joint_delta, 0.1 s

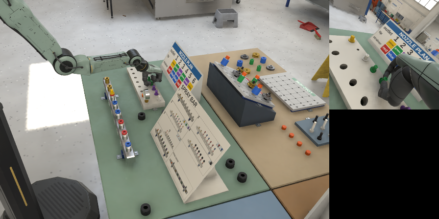R joints 19 21 66 10 -47 -16, 709 -170 35, 6 -1 -100, 99 -13 6, 0, tips 22 41 128, 25 68 130, 8 52 80, -13 49 72. Torso joints 823. Base. Camera -339 -1176 977, 60 52 -61, 67 -74 3

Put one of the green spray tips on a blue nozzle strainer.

R500495525497480504499t501507497i501493497m500500498r500501497 B500500500
